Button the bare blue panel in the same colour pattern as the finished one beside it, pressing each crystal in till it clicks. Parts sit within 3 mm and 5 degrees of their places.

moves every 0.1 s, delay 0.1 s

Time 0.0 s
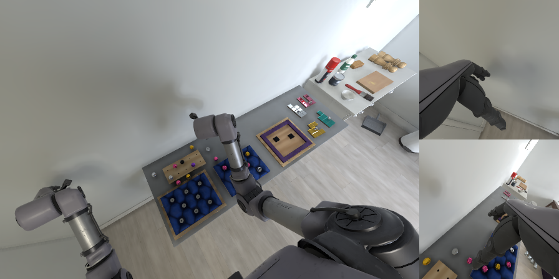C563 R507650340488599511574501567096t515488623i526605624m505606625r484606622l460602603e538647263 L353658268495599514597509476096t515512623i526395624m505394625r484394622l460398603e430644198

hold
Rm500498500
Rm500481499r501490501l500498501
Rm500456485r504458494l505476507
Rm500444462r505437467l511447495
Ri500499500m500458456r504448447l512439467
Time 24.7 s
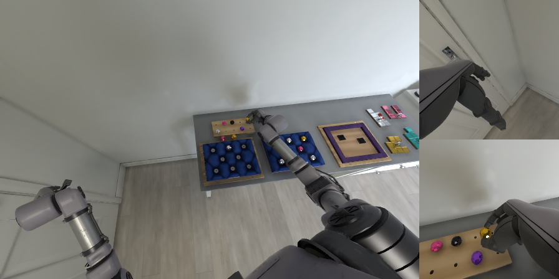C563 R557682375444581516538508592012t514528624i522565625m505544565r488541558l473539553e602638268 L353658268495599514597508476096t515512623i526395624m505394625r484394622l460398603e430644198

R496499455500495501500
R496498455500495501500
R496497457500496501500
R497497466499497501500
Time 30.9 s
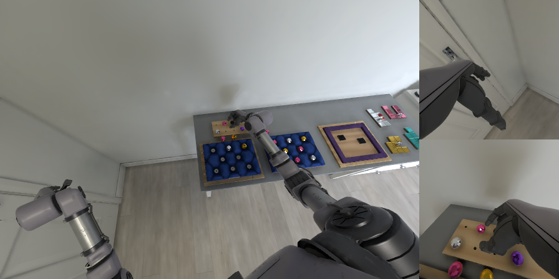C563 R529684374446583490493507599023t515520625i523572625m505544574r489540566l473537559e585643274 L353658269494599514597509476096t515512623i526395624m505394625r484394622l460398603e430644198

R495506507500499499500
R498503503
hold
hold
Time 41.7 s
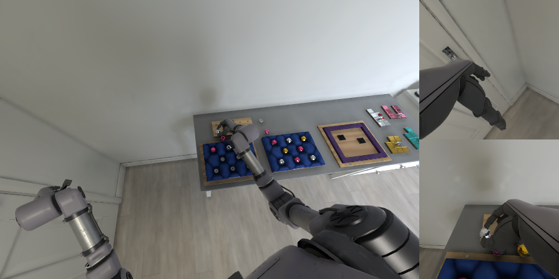C563 R512678351442581495503508600012t515527624i522565625m505544567r488541559l473539554e573652253 L353658268495599514597508476096t515512623i526395624m505394625r484394622l460398603e430644198

R499499459500481500500t501506499i500494498
R499501460500481501500t501507499i500493498m500500499r500500499l500500499
R499501458499481501500m500500498r500500498l500501499
R499502457499483500500l500501498
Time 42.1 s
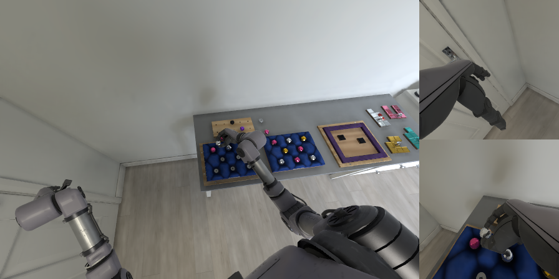C563 R512677334445581482479508597012t515527624i522565625m505544567r488542560l473539554e580652247 L353658268495599514597508476096t515512623i526395624m505394625r484394622l460398603e430644198

R498505455500484500500r500501498
R498506462500488501500m500501499
R499505473499493501500
R500503485499496500500t501506499i499494499
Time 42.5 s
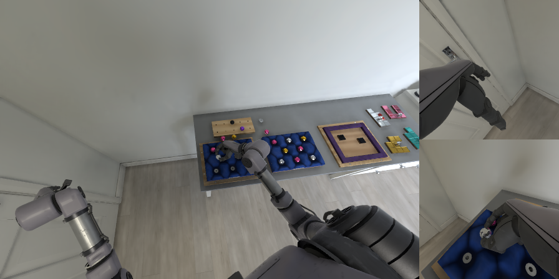C563 R512679315450581469457508590012t515528624i522565625m505544565r488542557l472540552e586651236 L353658268495599514597508476096t515512623i526395624m505394625r484394622l460398603e430644199

R500502493t501504499i499496499m500500501r500499501l500500501
Rm500499502r500499502l500499502
R500501499
Rm500499502r500500502
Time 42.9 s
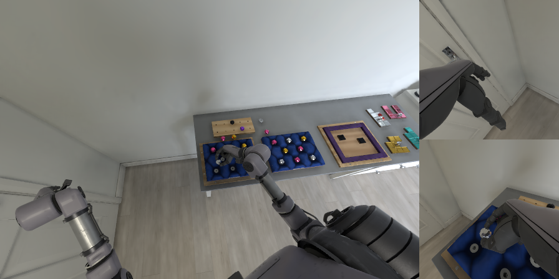C563 R512680312451581468455509589012t515527624i522565625m505544566r488542559l473539553e586651234 L353658268495599514597509476096t515512623i526395624m505394625r484394622l460398603e430644198

hold
hold
R497502491
R494505481499500500500
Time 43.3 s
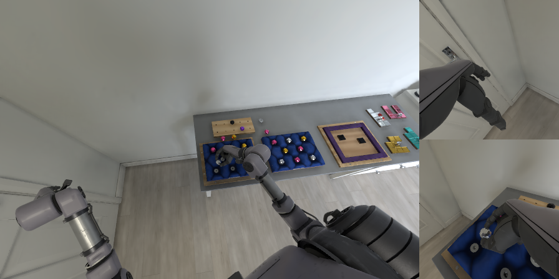C563 R511680310451581468455509589012t515527624i522565625m505543567r488542560l473539554e584651232 L353658269495599514597509476096t515512623i526395624m505394625r484394622l460398603e430644198

R492508478
R494509483
R497510491
R500510497
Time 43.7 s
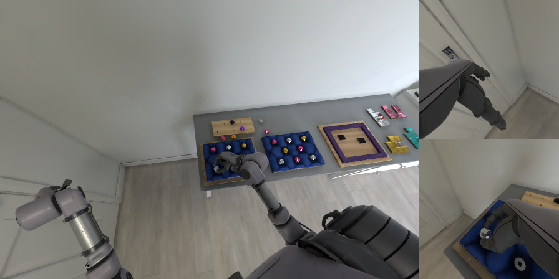C563 R509684303451581467455509589012t515527624i522565625m505543567r488542560l473539554e579651225 L353658268495599514597509476096t515512623i526395624m505394625r484394622l460398603e430644198

R500509500
R500507501
R500505500
hold
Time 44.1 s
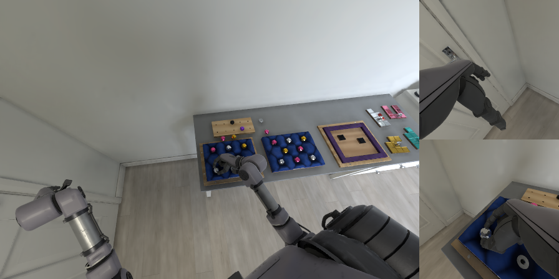C563 R509688303451581467455509589012t515527624i522565625m505543567r488542560l473539554e578651223 L353658268495599514597509476096t515512623i526395624m505394625r484394622l460398603e430644198

R500500500t502505499l500500501
hold
hold
hold
